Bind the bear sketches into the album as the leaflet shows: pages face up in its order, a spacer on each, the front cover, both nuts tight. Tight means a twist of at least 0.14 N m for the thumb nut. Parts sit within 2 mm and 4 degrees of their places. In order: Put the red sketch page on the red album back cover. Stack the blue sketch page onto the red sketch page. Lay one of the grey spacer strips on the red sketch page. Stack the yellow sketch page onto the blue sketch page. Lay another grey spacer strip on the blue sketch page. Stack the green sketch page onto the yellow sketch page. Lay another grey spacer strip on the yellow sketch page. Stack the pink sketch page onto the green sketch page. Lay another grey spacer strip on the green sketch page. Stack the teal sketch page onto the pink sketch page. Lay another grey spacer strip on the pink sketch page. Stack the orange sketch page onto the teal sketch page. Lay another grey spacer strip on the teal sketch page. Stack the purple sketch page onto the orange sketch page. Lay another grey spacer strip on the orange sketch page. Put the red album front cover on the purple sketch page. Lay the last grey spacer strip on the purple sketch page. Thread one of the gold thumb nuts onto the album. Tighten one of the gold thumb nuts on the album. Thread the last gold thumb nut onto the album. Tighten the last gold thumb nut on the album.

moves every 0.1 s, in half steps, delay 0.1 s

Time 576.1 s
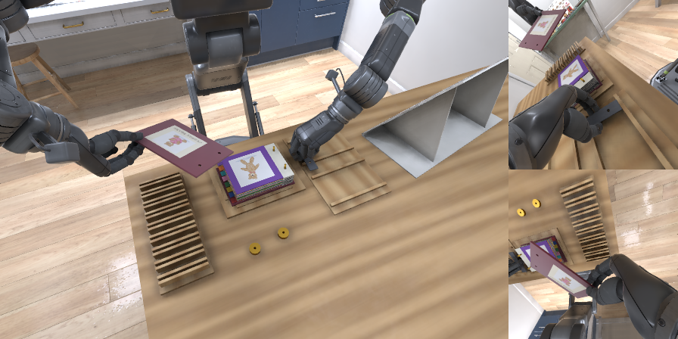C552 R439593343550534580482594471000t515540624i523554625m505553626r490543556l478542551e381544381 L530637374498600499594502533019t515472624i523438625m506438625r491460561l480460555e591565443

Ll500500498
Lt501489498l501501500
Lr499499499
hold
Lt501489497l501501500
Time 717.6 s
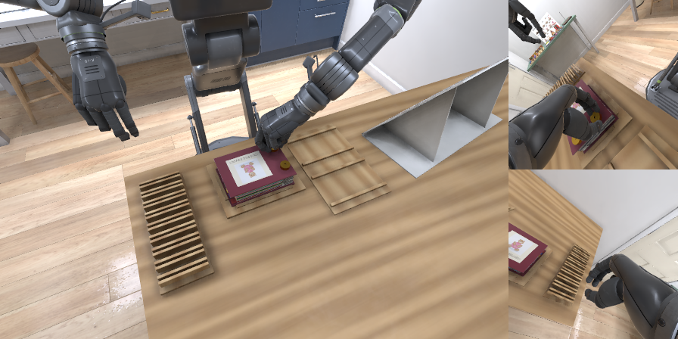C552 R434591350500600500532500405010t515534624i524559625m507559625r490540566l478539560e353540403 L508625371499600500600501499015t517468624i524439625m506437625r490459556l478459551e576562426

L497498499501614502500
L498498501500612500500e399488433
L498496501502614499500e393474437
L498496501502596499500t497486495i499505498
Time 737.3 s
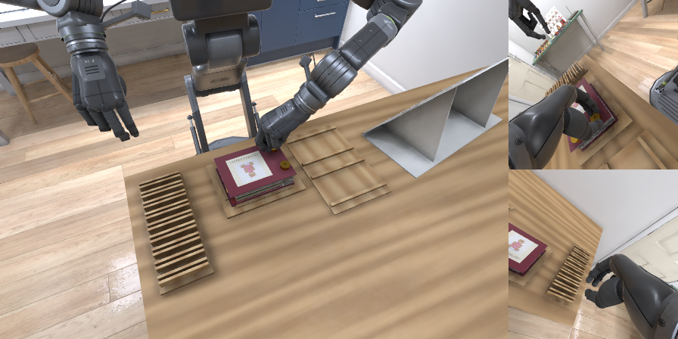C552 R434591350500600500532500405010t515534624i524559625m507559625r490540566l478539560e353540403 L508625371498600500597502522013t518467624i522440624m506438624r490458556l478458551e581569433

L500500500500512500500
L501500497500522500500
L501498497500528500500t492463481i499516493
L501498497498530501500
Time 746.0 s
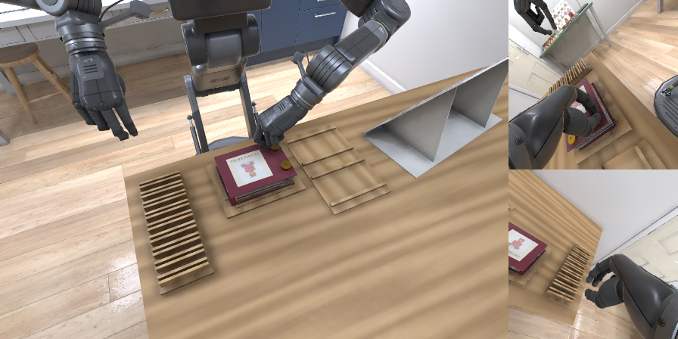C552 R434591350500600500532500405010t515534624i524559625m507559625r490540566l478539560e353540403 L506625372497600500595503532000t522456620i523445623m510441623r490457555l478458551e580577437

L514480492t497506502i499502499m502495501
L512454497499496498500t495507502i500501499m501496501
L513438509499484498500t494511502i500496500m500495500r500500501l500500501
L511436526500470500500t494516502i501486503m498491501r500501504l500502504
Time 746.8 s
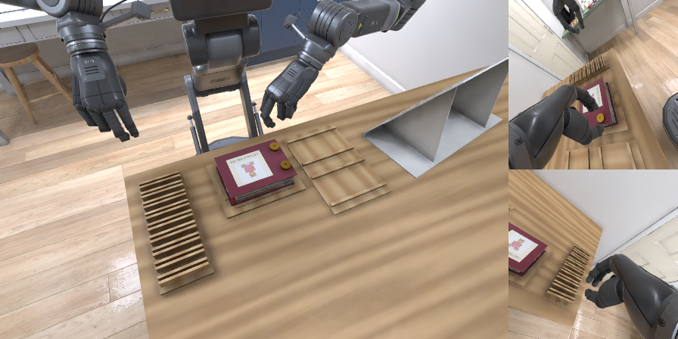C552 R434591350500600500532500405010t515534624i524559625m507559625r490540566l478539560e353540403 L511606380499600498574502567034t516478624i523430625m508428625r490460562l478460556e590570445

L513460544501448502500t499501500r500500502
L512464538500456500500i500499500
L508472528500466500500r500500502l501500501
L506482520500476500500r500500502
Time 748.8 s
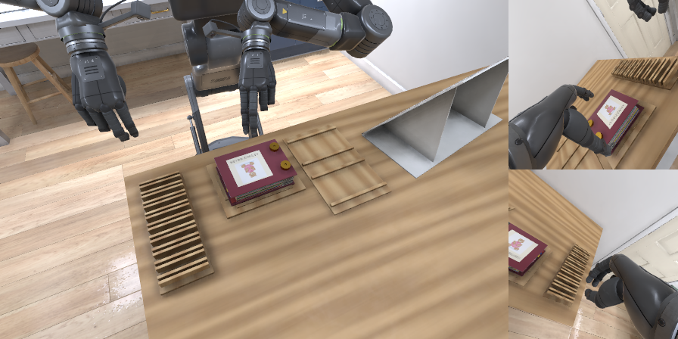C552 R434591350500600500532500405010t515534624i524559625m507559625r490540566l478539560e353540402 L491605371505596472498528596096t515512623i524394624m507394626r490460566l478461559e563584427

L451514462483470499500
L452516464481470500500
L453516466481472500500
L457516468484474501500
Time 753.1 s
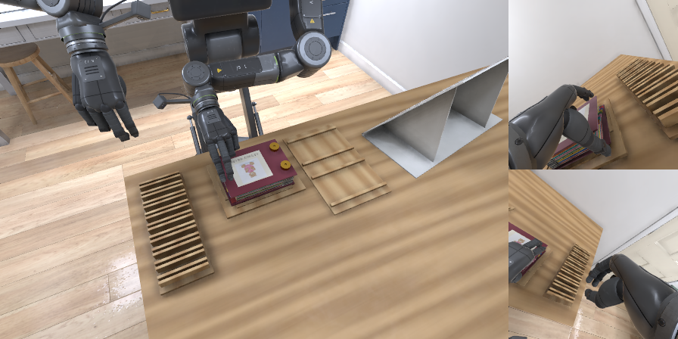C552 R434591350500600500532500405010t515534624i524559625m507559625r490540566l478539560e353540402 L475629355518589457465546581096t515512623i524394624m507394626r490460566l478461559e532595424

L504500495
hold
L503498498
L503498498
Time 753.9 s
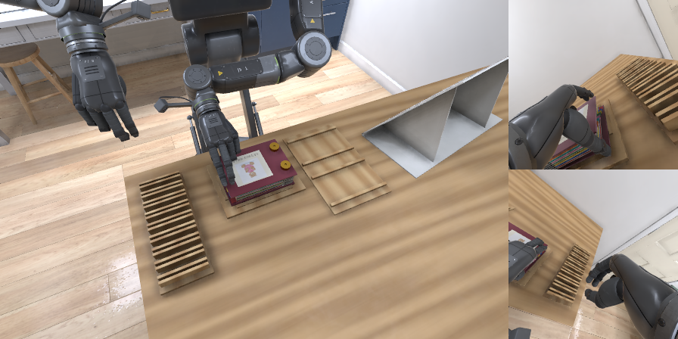C552 R434591350500600500532500405010t515534624i524559625m507559625r490540566l478539560e353540402 L475629353518589457465546582096t515512623i524394624m507394626r490460566l478461559e532595424

L497492511
L495484515
L493480516
L496484512
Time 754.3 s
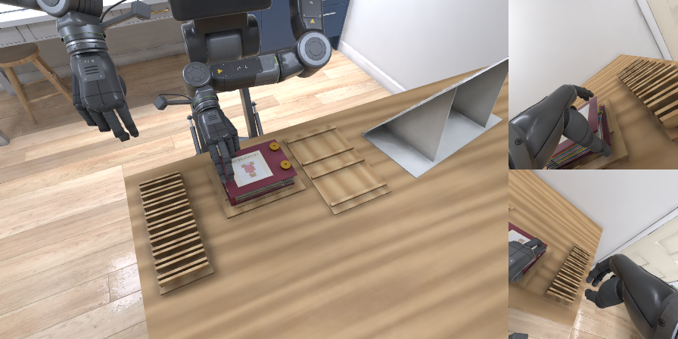C552 R434591350500600500532500405010t515534624i524559625m507559625r490540566l478539560e353540402 L475627355518589457465546581096t515512623i524394624m507394626r490460566l478461559e532595424

hold
hold
hold
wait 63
L502504499
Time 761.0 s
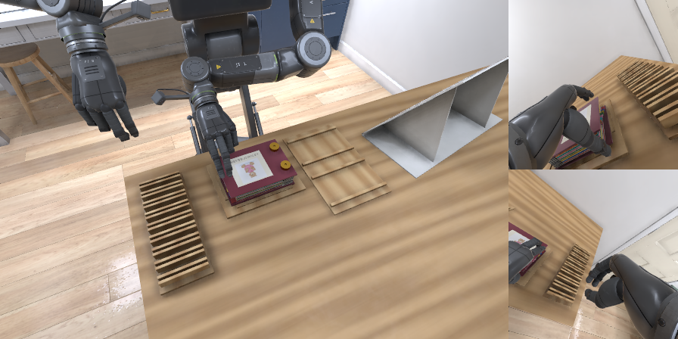C552 R434591350500600500532500405010t515534624i524559625m507559625r490540566l478539560e353540402 L474626356518589457465546581096t515512623i524394624m507394626r490460566l478461559e532595424

L502510496
L503514493
L503512493
L504508495
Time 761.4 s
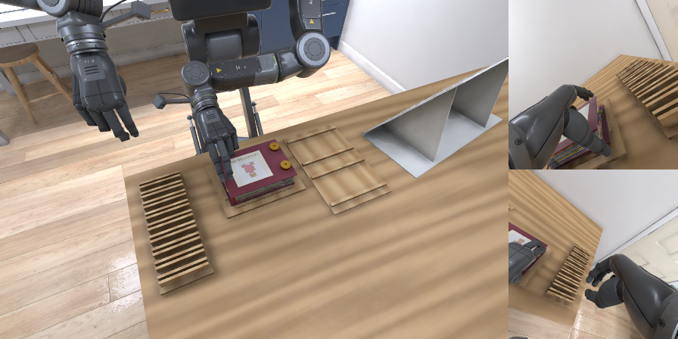C552 R434591350500600500532500405010t515534624i524559625m507559625r490540566l478539560e353540402 L474629355518589457465546581096t515512623i524394624m507394626r490460566l478461559e532595424

L504504495
L504500495
L504498495
L502498496e500492493
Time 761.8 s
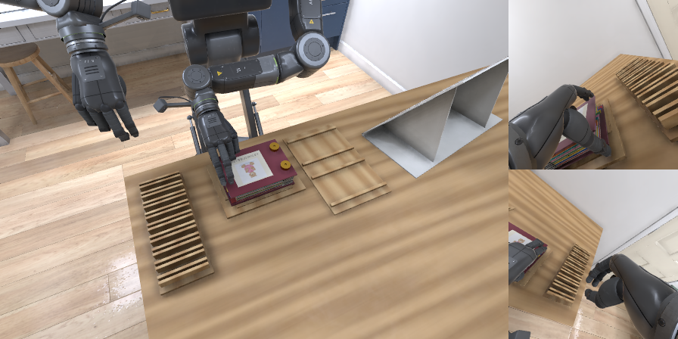C552 R434591350500600500532500405010t515534624i524559625m507559625r490540566l478539560e353540402 L475630354518589457465546581096t515512623i524394624m507394626r490460566l478461559e532595424

L503498498
L503498498
L505498497
hold
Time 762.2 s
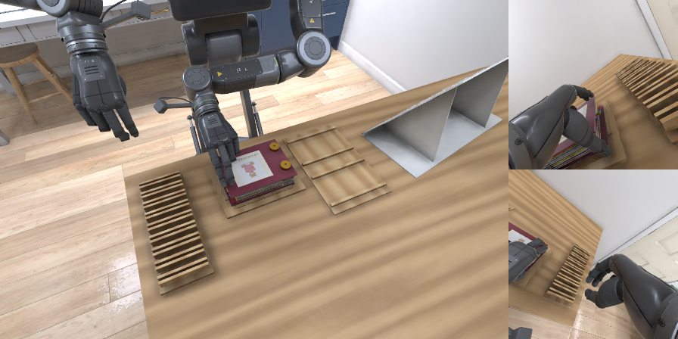C552 R434591350500600500532500405010t515534624i524559625m507559625r490540566l478539560e353540402 L475630353518589457465546582096t515513623i524394624m507394626r490460566l478461559e532594423

hold
L502498499
Lt500498501
hold
Lt501496501
hold
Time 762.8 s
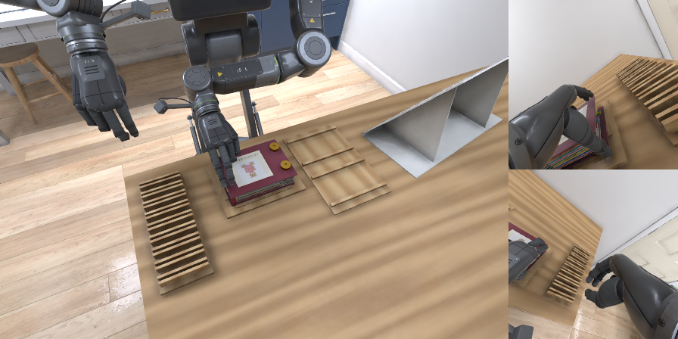C552 R434591350500600500532500405010t515534624i524559625m507559625r490540566l478539560e353540402 L475630352518589457465546582096t515513623i524394624m507394626r490460566l478461559e532594423

L500498504t500499500
L499494510t500501500
L496486517
L492472521
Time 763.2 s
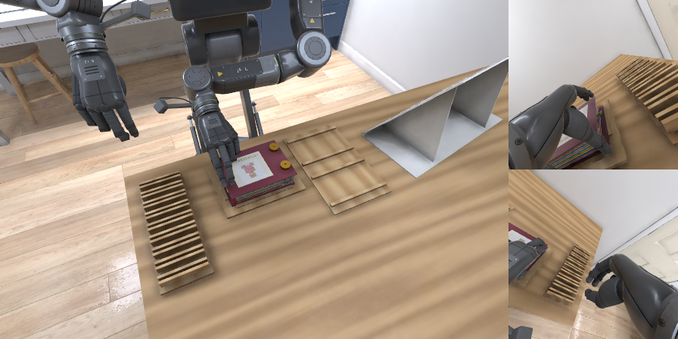C552 R434591350500600500532500405010t515534624i524559625m507559625r490540566l478539560e353540402 L475629353518589457465546581096t515511623i524394624m507394626r490460566l478461559e532594423

L490458522
L494442525
L500434533e504484488
L515428550e520484490
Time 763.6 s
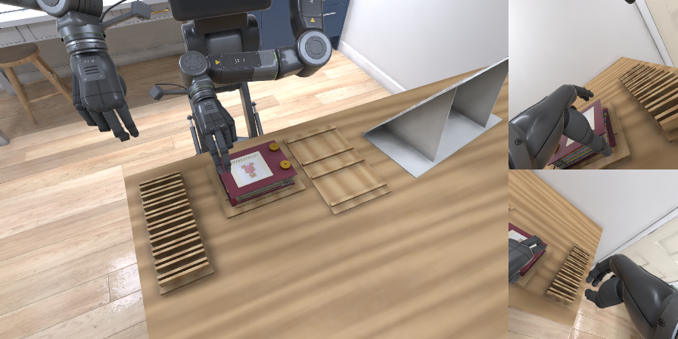C552 R434591350500600500532500405010t515534624i524559625m507559625r490540566l478539560e353540402 L473619359518589457465546581096t515512623i524394624m507394626r490460566l478461559e533592422

L530428566e530488495
L535432575e522518520
L533436576499500498500e490576567
L536438577e459608604
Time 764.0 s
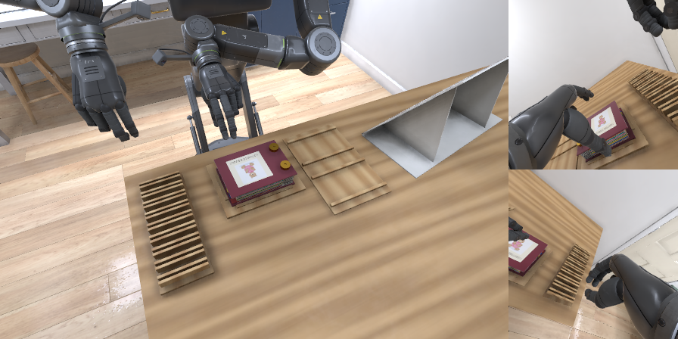C552 R434591350500600500532500405010t515534624i524559625m507559625r490540566l478539560e353540402 L479604372517588457466547581096t515512623i524394624m507394626r490460566l478461559e536598428

L540438576e442596607
L538446564e443562583
L529462546e455536556
L517478527e470518531
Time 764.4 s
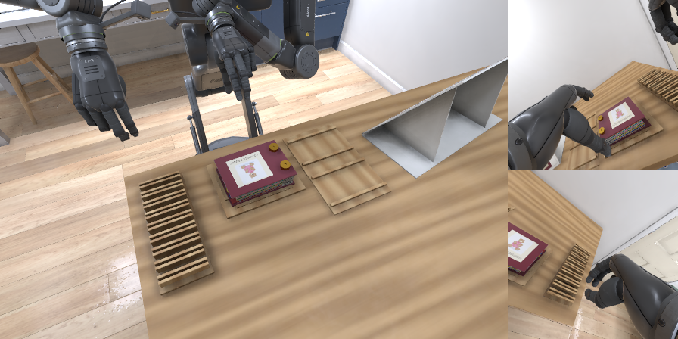C552 R434591350500600500532500405010t515534624i524559625m507559625r490540566l478539560e353540402 L486593387518588457466547582096t515512623i524394624m507394626r490460566l478461559e526613446

Le486506511
L504498502
hold
hold
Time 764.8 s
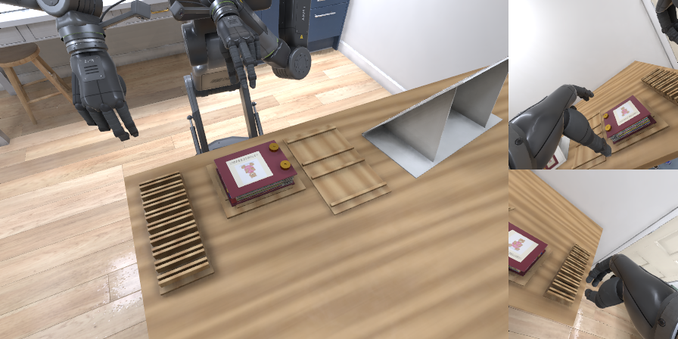C552 R434591350500600500532500405010t515534624i524559625m507559625r490540566l478539560e353540402 L487591389518588457466547581096t515512623i524394624m507394626r490460566l478461559e525614447

hold
hold
hold
hold
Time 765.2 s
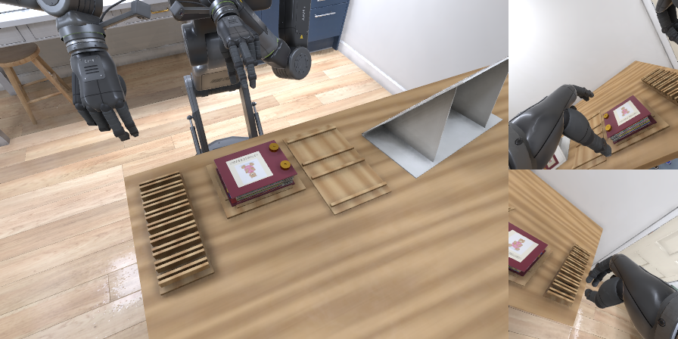C552 R434591350500600500532500405010t515534624i524559625m507559625r490540566l478539560e353540402 L487591389518588457466547581096t515512623i524394624m507394626r490460566l478461559e525614447

hold
hold
hold
hold
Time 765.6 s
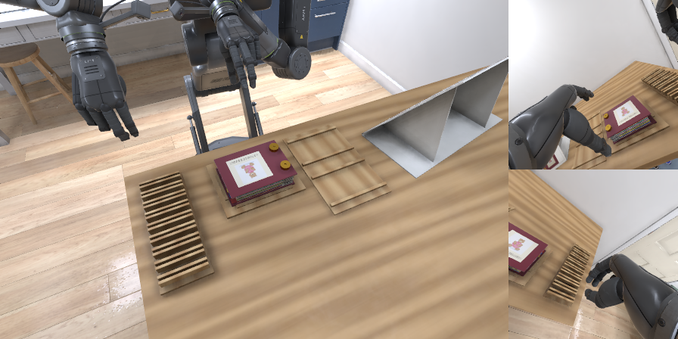C552 R434591350500600500532500405010t515534624i524559625m507559625r490540566l478539560e353540402 L487591389518588457466547581096t515512623i524394624m507394626r490460566l478461559e525614447

done
